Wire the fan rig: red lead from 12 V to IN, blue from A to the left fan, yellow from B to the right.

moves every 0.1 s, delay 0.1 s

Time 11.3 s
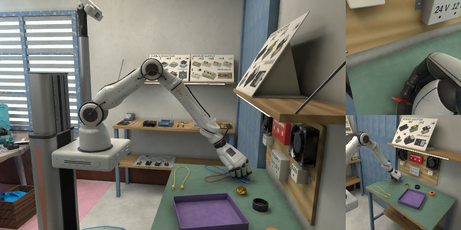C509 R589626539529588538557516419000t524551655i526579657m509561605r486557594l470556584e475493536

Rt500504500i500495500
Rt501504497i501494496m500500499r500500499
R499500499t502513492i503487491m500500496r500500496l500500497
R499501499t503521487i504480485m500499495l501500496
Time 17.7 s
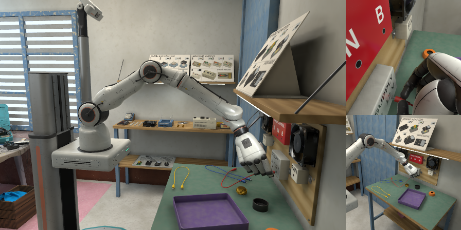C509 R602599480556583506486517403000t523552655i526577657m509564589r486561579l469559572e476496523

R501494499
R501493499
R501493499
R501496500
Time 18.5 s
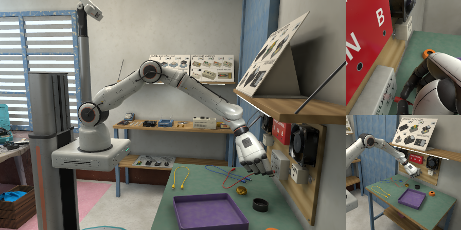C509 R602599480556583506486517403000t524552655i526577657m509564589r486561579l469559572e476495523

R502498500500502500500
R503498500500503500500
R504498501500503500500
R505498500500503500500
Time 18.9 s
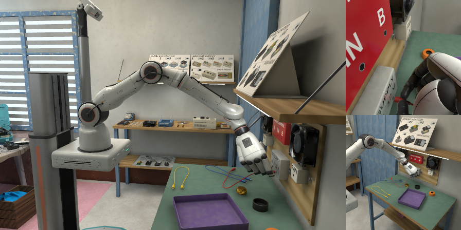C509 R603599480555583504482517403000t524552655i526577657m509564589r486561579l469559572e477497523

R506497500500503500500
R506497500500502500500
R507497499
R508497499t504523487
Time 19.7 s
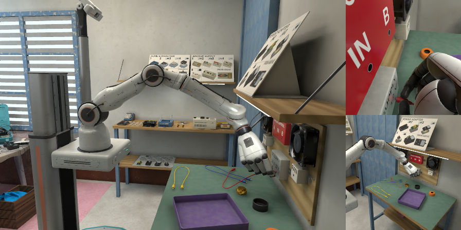C509 R604599480555584503478517404000t521553654i526578658m509564589r486561579l469559572e479499524

R505495499
hold
R506494498
hold
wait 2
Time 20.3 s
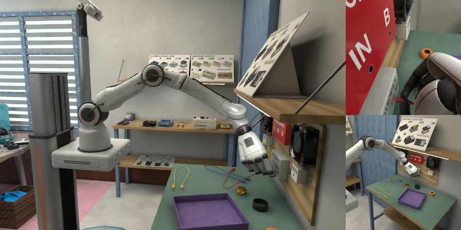C509 R605599480555583503479517404000t521553654i526578658m509564589r486561579l469559572e479500523

R503496500
hold
hold
hold
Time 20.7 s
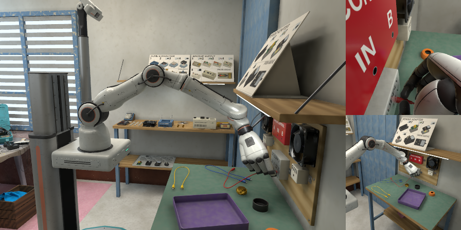C509 R605599480555584503479517404000t521553654i526578658m509564589r486561579l469559572e479500523

R501496500
R500496500
R498496500
R497496500
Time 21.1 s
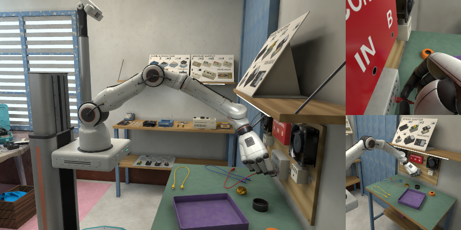C509 R605599480555583503479517404000t521553654i526578658m509564589r486561579l469559572e478499524

hold
hold
Rt505521488i505479485
R499497500t502511495i502489494
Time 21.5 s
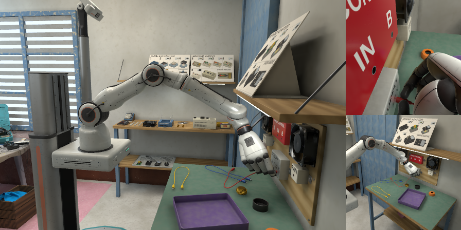C509 R605598480555584503479517404000t522553655i526578658m509564589r486561579l469559572e478499524

Rt500499500i500500501
Ri500501500
R498498500t500498500i500502500
R497499500t500497500i500502499
R497498500t500496500i499503500
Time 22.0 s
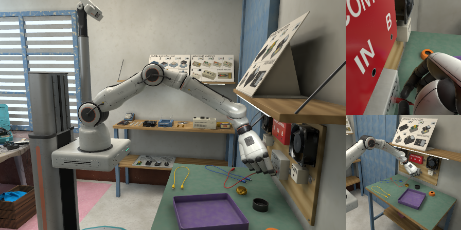C509 R604598480555583503479517404000t521552655i526579658m509564589r486561579l469559572e478498524

R496497500t502492500i499510499m500498507r500499502l500499502
R494496500t502493500i499510499m500499508r500497509l501497508
R493495500t502496500i499507499m500500508r500498506l501498506
R492494500m499500508r500499504l501498508
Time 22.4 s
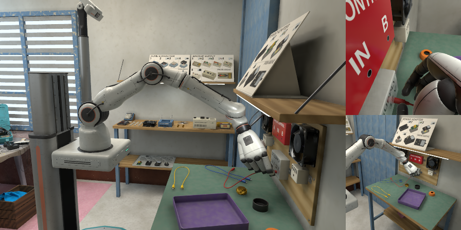C509 R603597480555583503479517404011t523544655i525589657m509563596r486558585l469557577e476496524

R491494501t501500500m499499507r500498505l501499506
R490494501m500498505l501498504
R486492501m500500503r500498504l501500502
R480490501i500499499r500500503l500500501
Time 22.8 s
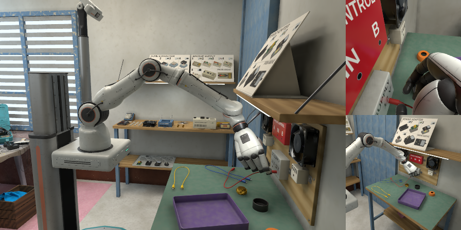C509 R599594481556583503479517404011t524543655i524591657m509561604r486556591l470555584e473491524

R472487502
R467487505500501501500m500500501r500501502
R469496516500506503500
R476507530500510504500
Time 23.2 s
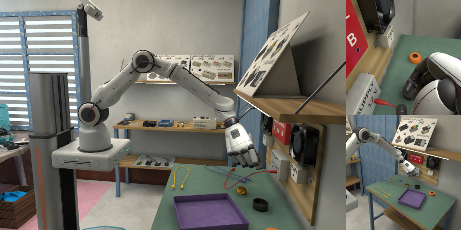C509 R586589483555583502477517404011t524543655i525590656m509562605r486557594l469555584e465482527

R489513542500514505500
R500514549500518504500
R504515552501519504500
R503517551502518503500
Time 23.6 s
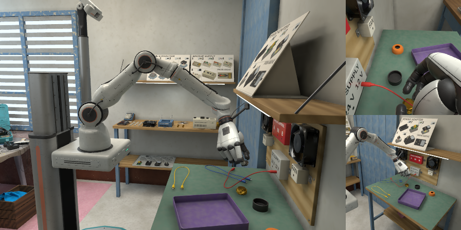C509 R583595500550586489455515412011t524543655i525590656m509561605r486557594l469555584e472490537

R503522548502516502500
R502528541502514501500
R501529531502511501500
R500526523501507501500
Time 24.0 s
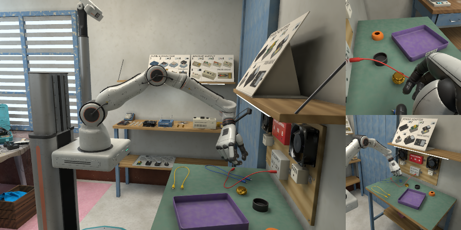C509 R584605519544588479435515426011t524543655i525590656m509561605r486557594l469555584e482506546

R499520516501505500500
R499514511501503500500
R499506504
R499502501
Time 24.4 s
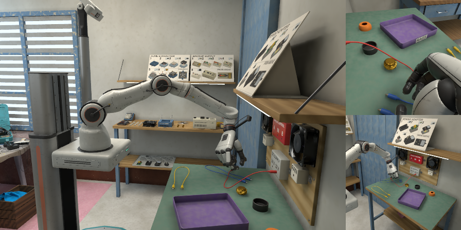C509 R584613525541588477429515431011t524543655i525590656m509561605r486557594l469555584e484513549

R499500499501500499500
hold
hold
R500501496
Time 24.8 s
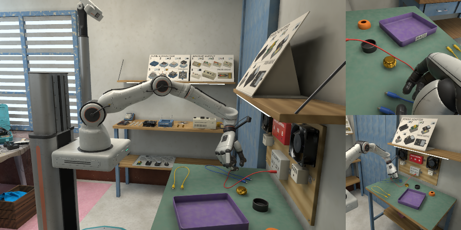C509 R584613525542588477430516431011t524543655i525590656m509561605r486557594l469555584e484512549

R500504491
R501507487
R501509485500499500500
R501512484
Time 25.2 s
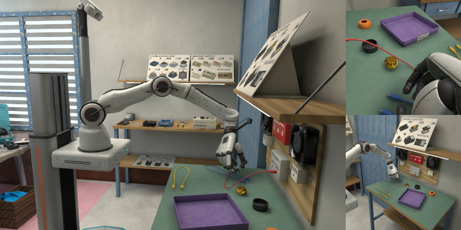C509 R584616521542588477430516431011t524543655i525590656m509561605r486557594l469555584e485514546

R500514485500499500500
R500514489500499500500
R499513494
R499510498
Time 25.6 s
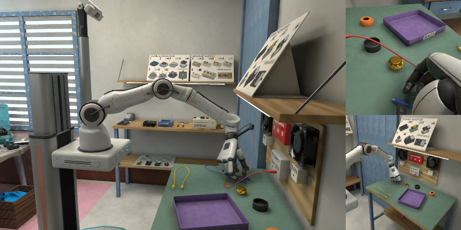C509 R585623516542588478431515430011t524543655i525590656m509561605r486557594l469555584e487517544

R499507499
R499505499
R499504500
R499502500
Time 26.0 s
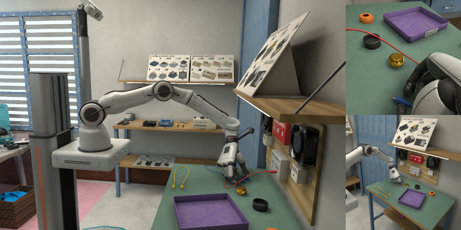C509 R585626516542588478431515430011t524543655i525590656m509561605r486557594l469555584e487519544

hold
Ri500500501
hold
Rt500502500i500498501
Rt500505500i500496501
hold
R499500500t500504500i500496501
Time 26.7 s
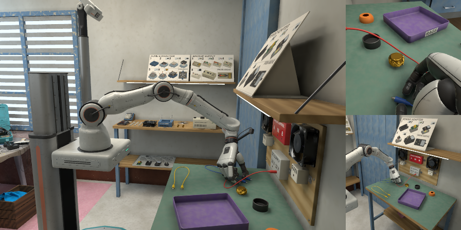C509 R585626516542588478431515429006t524546655i525587656m509561605r486557594l469555584e487519544

Ri500496501
Rt500502500i500495500
Rt500503500i500495500
Rt500504500i501495500
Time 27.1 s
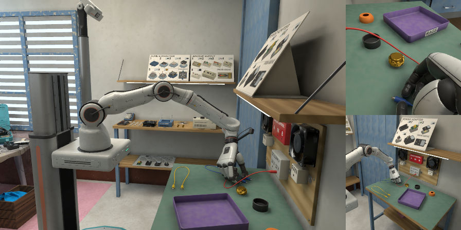C509 R585626516542588478431515429001t524550655i526582657m509561605r486557594l469555584e487519545

Rt500504500i501495500
Rt500504500i501495500
Rt500503498i500497498r500500499
Ri500497497m500500498r500501498l501500498
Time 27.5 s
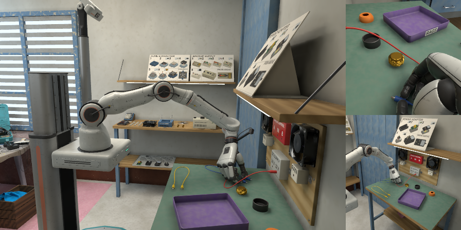C509 R585626516542588478431515429000t524553656i526578658m509561605r486557594l469555584e487519545

R500500499t501505497i501495497m500500497r500501497
R500500499t501506498i501494498m500500496r500501496l501501497
R499500499m500500496r500500496l500501497
Rt501507497i501493497m500500496r499500496l500501497
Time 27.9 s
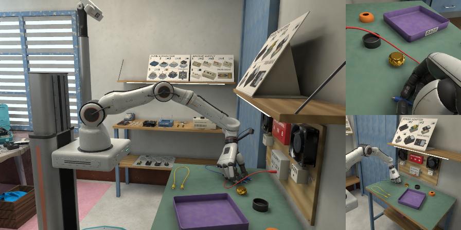C509 R585626516542588478431515430000t524552655i526578657m509562602r486558590l470556582e487519545

Rt501508496m500500496r499501496l500501497
Ri501492496m500501497
Rt501509496
Ri501491495
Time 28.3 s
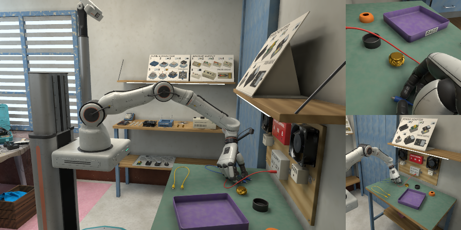C509 R585626516542588478431515429000t524552655i526578657m509562597r486558586l469557578e487519544

R499501500t502510495i502491495
Rt502511495i502490495
R499498500
R499494499t501512494i502489494m500500499l501500499
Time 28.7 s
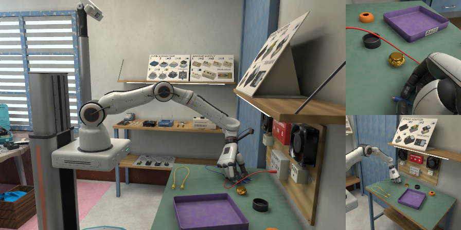C509 R585626516542588478431515429000t524552655i526578657m509563597r486558586l469557578e487519545

R499488499t501513494i502488493r500501499
R499483499t502513494m500500497r500501497l500500498
R499481500t502512495i502489494m500500496r500501496l500501497
R499480499m500500496r500501496l500501497
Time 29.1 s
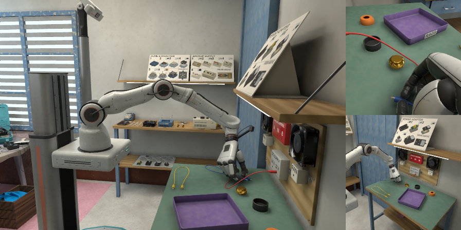C509 R585621516542588478431515429000t524553655i526578657m509563594r486559584l469558576e486515544

R499482499m500501496r500501497l500501497
R499486499r500502498
R499492500
hold
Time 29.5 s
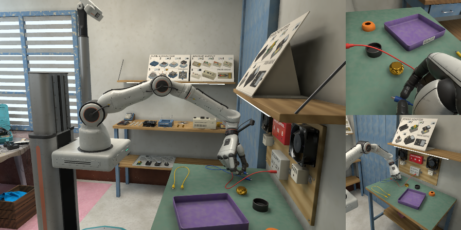C509 R585614516542588478431515429000t524553655i526578657m509564590r486561580l469559573e485512544

hold
hold
R499498499500497500500
R499496498499493500500
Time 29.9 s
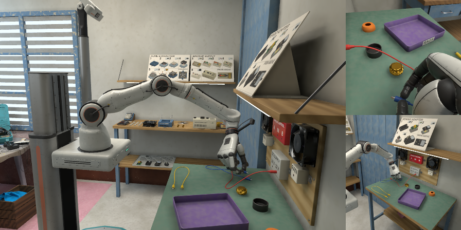C509 R585614516542588479432515428000t524553655i526578657m509564590r486561580l469559573e484511544

R499493498499489501500t502513494i503488493m500500499r499500499l501501499
R498491498498486501500t502515492i503486491
R497489498498482501500t502517491i503483490
R496488498498477502500t502519489i503481488
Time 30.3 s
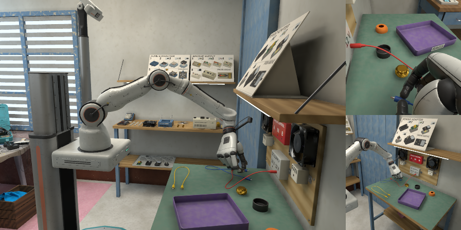C509 R585611516545588486449512415000t525553655i528578658m509564589r485561579l469560572e480502543

R495487497498475502500t503521488i503479486
R495488498498475501500t503522488
R494488498498474501500i503478486
R493488498498473501500t505523487i505478485
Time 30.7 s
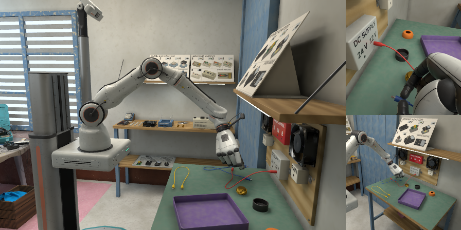C509 R583606516545589501486508401000t523553655i526578658m509564589r485561579l469560572e471488540

R493489499498473500500
R492490500498474500500
R492491501499474501500
R492492502499474500500
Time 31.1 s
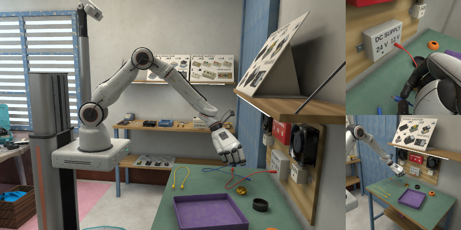C509 R580603517539590517527506404000t523553655i526578658m509564589r485561579l469560572e462479535

R493492502498474499500
R493493502498474499500
R491494502499474499500
R489496502499474500500
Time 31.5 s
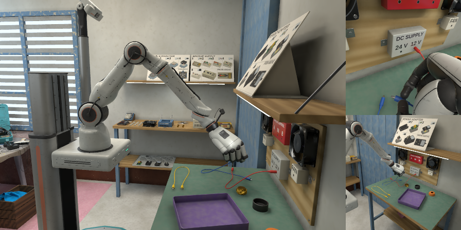C509 R576601520531591528563503422000t524553655i526578658m509564589r485561579l469560572e456474530

R489496502499474500500
R489497502499474500500
R490496501498474498500
R491496501498474498500
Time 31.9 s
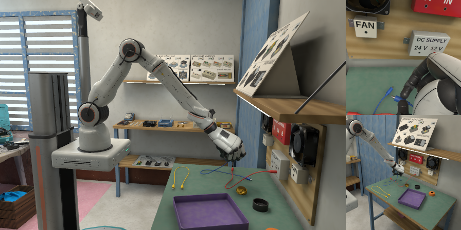C509 R571600522517592535588501453000t524553655i526578658m509564589r485561579l469560572e453472524

R488497501499474499500
R485500500499474500500
R484500500499474500500
R485500501498474500500
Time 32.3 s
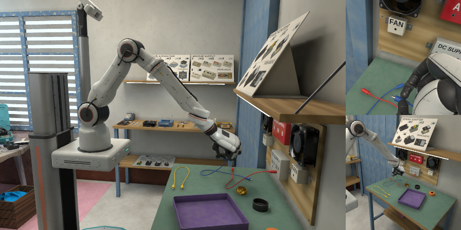C509 R564600523503593536600500492000t524553655i526578658m509564589r485561579l469560572e453474519

R485499501498473500500
R485499501498473500500
R486499502499474499500
R486500503499474499500
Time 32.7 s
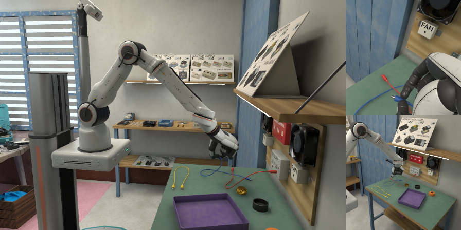C509 R556600524490595531595499532000t524553655i526578658m509564589r485561579l469560572e456477515

R486500503498473500500
R487500502497474500500
R488501502497474500500
R488502503497473500500
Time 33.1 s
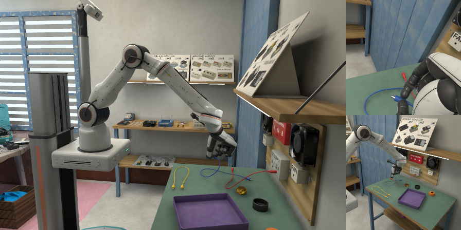C509 R549600525480596520574501567000t524553655i526578658m509564589r485561579l469560572e460481513

R489503503497473500500
R490503502497474500500
R491504500496475500500
R492504500495474500500
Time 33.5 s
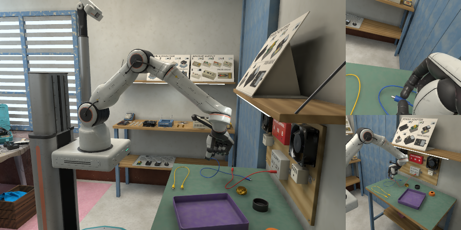C509 R544602525476597505541505591000t524553655i526578658m509564589r485561579l469560572e466486514

R493505500495474501500
R494505499496474501500
R495506499496474500500
R495507498495474500500
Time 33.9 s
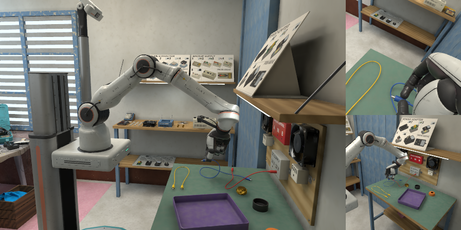C509 R541604523477597489502512599000t524553655i526578658m509564589r485561579l469560572e472491517

R496507497494474501500
R497506497495474501500
R499507497495474501500
R500507496495475502500
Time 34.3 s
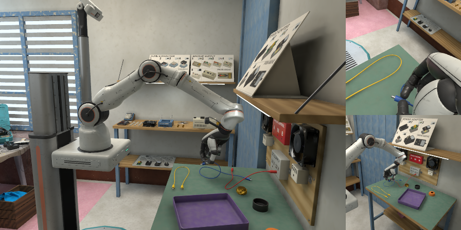C509 R541607521484595473463519591000t524553655i526578658m509564589r485561579l469560572e476496522

R501507495495475502500
R503507495495474502500
R504507495495474503500
R505507495495474504500
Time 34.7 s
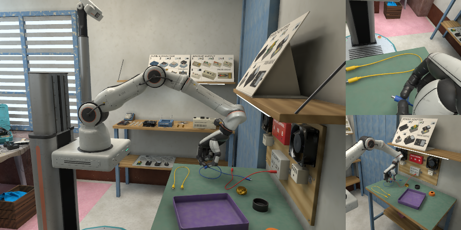C509 R543610518493592463430522568000t524553655i526578658m509564589r485561579l469560572e481502528

R506508494495474504500
R507510495495475504500
R507512495495477505500
R507514496496480504500
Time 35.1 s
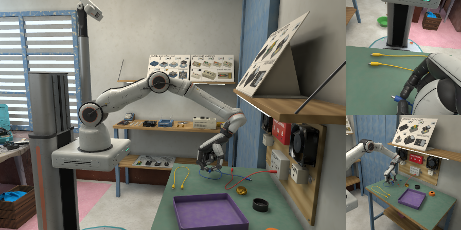C509 R547615515502590456408519535000t524553655i526578658m509564589r485561579l469560572e484510534

R505519497497485503500
R503522497497489502500
R502518498498494501500
R500510500
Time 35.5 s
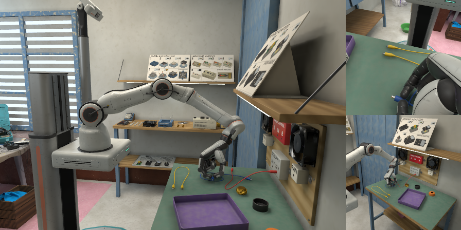C509 R549623514505588453403515517000t524553655i526578658m509564589r485561579l469560572e487517537

R499504500t505521488
Rt505517491i504482488m500501499r500501498l500500499
Rt504512494i503486491m500501498l500501499
Rt503510495i502488492l500500499
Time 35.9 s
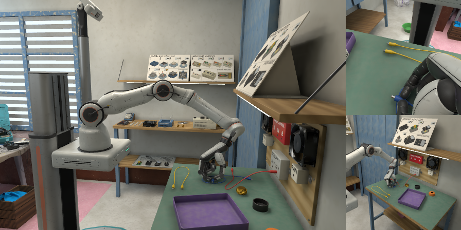C509 R549625514506588453403516517000t524553655i526578658m509565588r485562578l468560571e487517538

Rm499500500l501500500
R499499499500499500500m500500501r500500501l501499501
R499501499
R499503500
